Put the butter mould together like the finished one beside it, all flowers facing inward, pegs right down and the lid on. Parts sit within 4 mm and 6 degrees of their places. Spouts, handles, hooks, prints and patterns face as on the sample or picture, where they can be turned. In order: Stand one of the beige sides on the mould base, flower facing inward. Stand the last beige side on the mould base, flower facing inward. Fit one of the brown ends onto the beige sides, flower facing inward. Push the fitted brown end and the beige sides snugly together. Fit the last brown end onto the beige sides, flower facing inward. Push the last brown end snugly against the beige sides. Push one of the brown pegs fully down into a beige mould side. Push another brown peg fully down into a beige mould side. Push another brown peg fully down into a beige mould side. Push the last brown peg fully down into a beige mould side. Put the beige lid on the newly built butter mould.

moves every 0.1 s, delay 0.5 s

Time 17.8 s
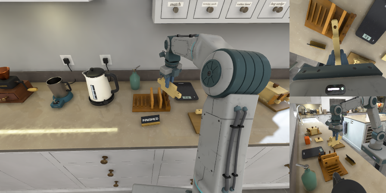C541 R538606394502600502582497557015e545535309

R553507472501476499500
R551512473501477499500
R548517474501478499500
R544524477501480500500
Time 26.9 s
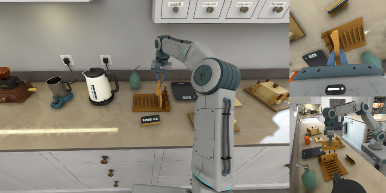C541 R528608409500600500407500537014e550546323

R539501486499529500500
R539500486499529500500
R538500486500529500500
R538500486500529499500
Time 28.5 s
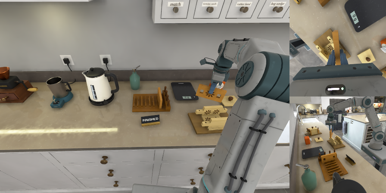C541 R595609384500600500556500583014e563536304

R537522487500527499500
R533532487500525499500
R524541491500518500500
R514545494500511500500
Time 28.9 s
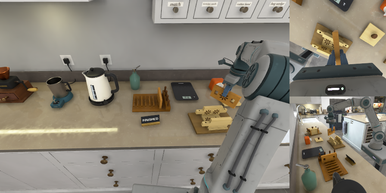C541 R610609378500600500584500555014e567537303

R506540498500505500500
R501530499
R499516499
R500504500500500499500
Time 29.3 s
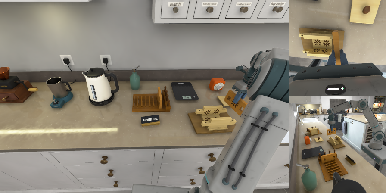C541 R626619373500600501599500517014e573541306

hold
R499499500500500500500
R499500500
R497503499
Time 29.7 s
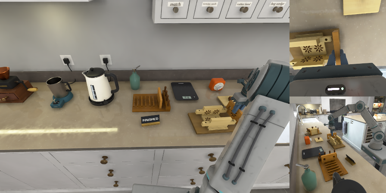C541 R630637371500600500600500506014e577545310

R496506498501500501500
R495505499
R496502499
R495501500
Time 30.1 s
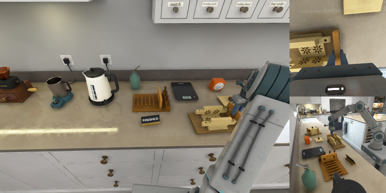C541 R630637371500600500600500506014e577545310

R495501500
R496501499
R497501499
R496501500
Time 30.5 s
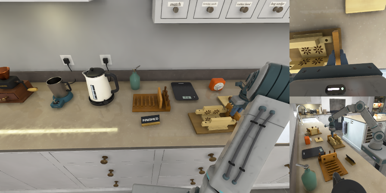C541 R628639371499600501600501506014e576545309

R496501501
R496501500
R496501499
R496501499
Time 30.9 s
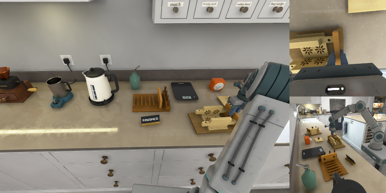C541 R626639370500600501600500506014e575544309

R496501500
hold
hold
hold
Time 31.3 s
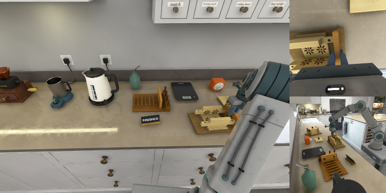C541 R625639371500600501600500506014e575543309

R499501499
R498501499
R497501500
R497501501
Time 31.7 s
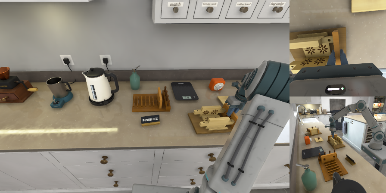C541 R624639370500600501600500506014e574543309

R497501502
R497501502
R497501500
R497501498
R497501498
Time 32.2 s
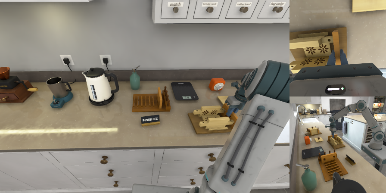C541 R623639370500600501600500506014e574543308

R498501500
hold
hold
R500500500500500500500
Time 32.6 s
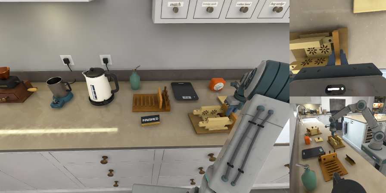C541 R622639370500600501600500506014e573542308

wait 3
R500500500500500500540
R500500500500500500540
R500500500500500500540
R500500500500500500539
hold
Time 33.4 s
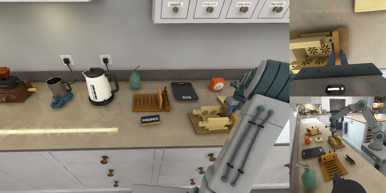C541 R621639370500600501600500506014e573542308

hold
R500500500500500500514
R498499499502500503500
R495498497504499507500
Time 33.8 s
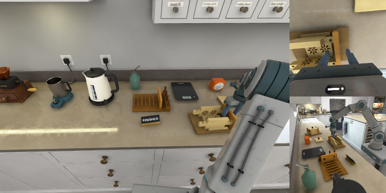C541 R621639370500600501600500506074e573542308

R493495495505498511500
R491493494507498515500
R490492494508498516500
R489491493508498516500
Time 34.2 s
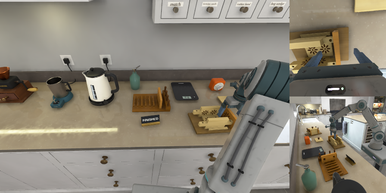C541 R621639370500600501600500506107e573542308

R489491493507498515500
R491493493506498514500
R493499492504499510500
R495505491502500505500
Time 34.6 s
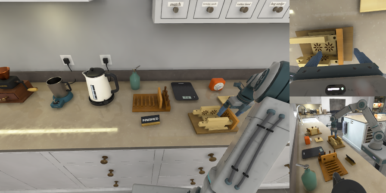C541 R618638368484598509598515509107e577541303

R496507494
R498508497500500500492
R500506500500499501500
R502505500500499502493
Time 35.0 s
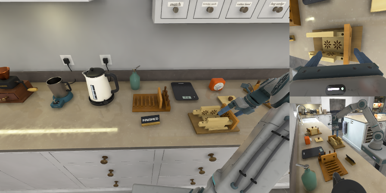C541 R614634366463591518592535515107e582541298

R502504500499499503500
R502505500499499503493
R501504500500499502500
R502504500500499502493
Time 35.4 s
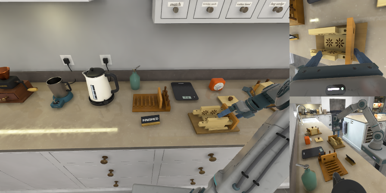C541 R612636363458588520591539516100e584542297

R502504500499499503500
R502505500499499503493
R502504500500499503500
R502505500500499504494
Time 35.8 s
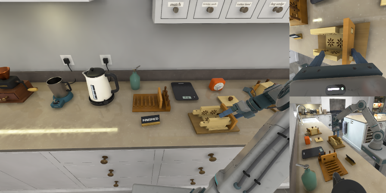C541 R612636363452586519588545517088e587544298

R502504500500498504500
R501505501499498505494
hold
R499505500500499501500
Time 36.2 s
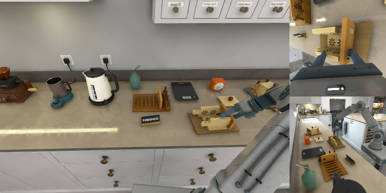C541 R612636363446583518584551518076e590546298

hold
hold
R501501500
R503496500
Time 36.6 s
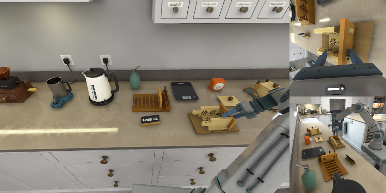C541 R613636363439578516579558520069e593549300

R507489501
R508482501
R505475501500500499500
R498471502
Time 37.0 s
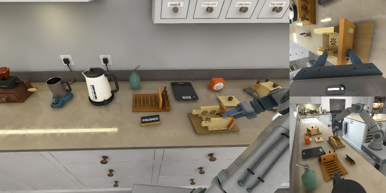C541 R613636363438577516578559520068e594550300

R481473510499501496500
R466479520498502492471
R455486526497502490500
R452492527497502490500
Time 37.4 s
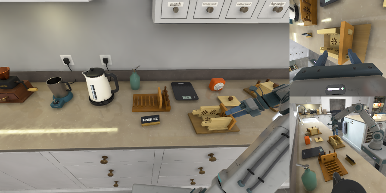C541 R615629363439577516579558520067e593549299

R451496528497502490500
R450499529497502489500
R448500530497502489500
R448501530497502489500
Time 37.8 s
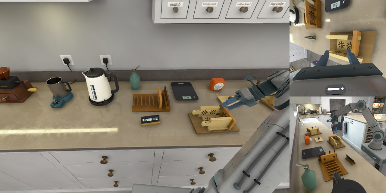C541 R605620369445582515584552517043e585543298

R447502529497502489500
R447502530497502489500
R448502530496503489500
R449504529496503490500
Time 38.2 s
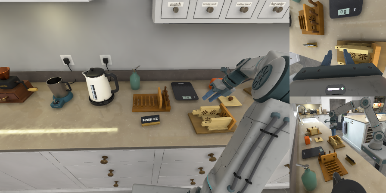C541 R584618382460591512591539512038e571537301

R450505528497502490500
R452507526497502490500
R454510525497502490500
R458513524497502491500
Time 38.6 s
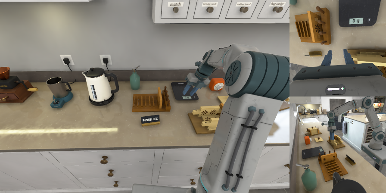C541 R558619397478597508597522507038e556538310

R469516518497501494500
R481518510498501496500
R492511504
R497503501
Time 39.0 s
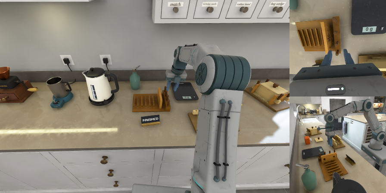C541 R539621407491600503600509503038e546542319

hold
hold
R500509500
R500517499500499500500
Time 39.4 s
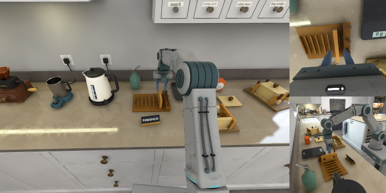C541 R527628414500600499600500501038e536552329

R500522499
R500522500
R500520500
R500516500
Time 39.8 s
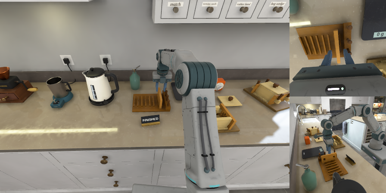C541 R527629415500600500600500501038e536552330

R500510499
hold
hold
R500499500501500500462
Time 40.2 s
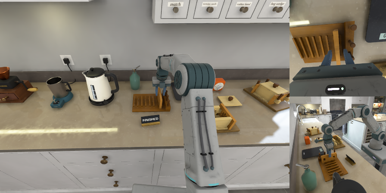C541 R527638414500600500600500502038e536554331

hold
R500499500500500500500
hold
hold
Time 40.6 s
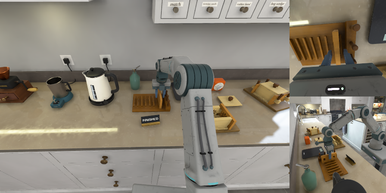C541 R527642414500600500600500502038e536555332

hold
R501489500
R501477500
R501464499
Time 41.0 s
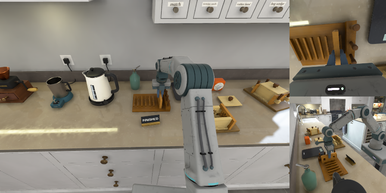C541 R527642414500600500600500502013e536554332

R503456497
R510454489
R520460478
R531474466500499500500
R538488458
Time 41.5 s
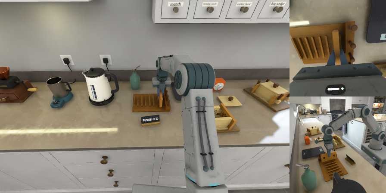C541 R527637414500600500600500502014e536553331

R541497455499498500500
R542501454
R541504455500499500500
R540506456500499500500
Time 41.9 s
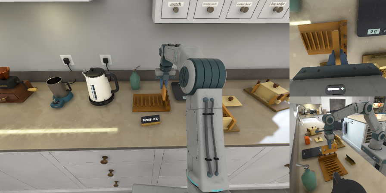C541 R532619409500600501600500502014e538545323

R537511458499498500500
R533519463
R526529472
R517536481
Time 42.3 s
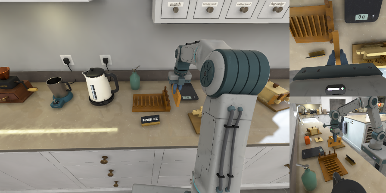C541 R549616390500600500600500504014e544534306

R508534491
R503527497
R500514500
R500504500
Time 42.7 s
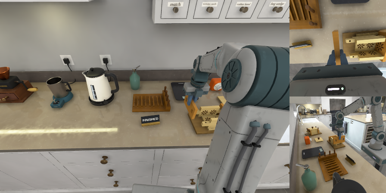C541 R564622372500600500600500506014e547529294

hold
hold
R502503500501499500500
R503507500
